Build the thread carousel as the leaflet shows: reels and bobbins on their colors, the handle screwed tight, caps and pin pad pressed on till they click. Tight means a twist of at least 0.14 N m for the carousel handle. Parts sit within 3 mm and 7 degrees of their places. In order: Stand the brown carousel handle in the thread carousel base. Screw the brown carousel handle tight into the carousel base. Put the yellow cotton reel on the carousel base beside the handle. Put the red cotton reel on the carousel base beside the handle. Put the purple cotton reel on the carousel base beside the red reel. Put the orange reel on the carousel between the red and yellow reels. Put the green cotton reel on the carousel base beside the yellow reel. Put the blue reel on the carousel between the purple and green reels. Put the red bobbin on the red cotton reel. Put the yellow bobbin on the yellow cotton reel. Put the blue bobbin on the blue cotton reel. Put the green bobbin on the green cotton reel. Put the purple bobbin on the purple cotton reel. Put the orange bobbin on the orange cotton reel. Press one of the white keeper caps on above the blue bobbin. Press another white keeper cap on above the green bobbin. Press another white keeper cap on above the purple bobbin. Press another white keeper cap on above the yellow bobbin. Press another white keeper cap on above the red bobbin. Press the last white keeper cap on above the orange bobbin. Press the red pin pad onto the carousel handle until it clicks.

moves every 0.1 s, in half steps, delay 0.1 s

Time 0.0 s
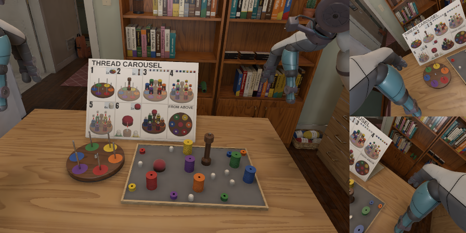C530 R577561405500600500488500599119t521487652i530630654m506630655e658585349 L421550364500600499511499401119t521513652i530370654m506370654e396584274

hold
Rt509504502i500504498m500501500
Rt546532501i502518492m500511498
Rt572569484i504529484m500528494
Rt563600459i506536476m500542485
Rt515608442i506531473m501545475
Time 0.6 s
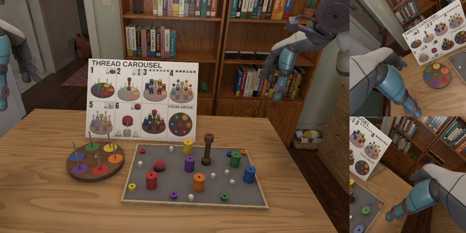C530 R577561405500600500488500599100t582530648i533651643m506650651e658585349 L421550364500600499511499401119t521513652i530370654m506370654e396584274

Rt480579453i504520481m501530478
Rt476538478i501505494m501511490
Rt487510496i501503497m500498501
Rt494496508i502492507m500469521
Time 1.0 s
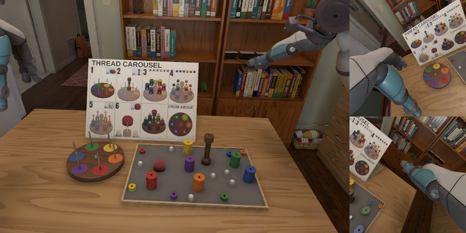C530 R577561405500600500488500599034t579624594i537671627m507686629e658585349 L421550364500600499511499401119t521513652i530370654m506370654e396584274

Rt489486517i503480515m500401518
Rt478478520i502467522m501372469
Rt472477514i502476515m501404433
Rt478488505i501485508m501461438
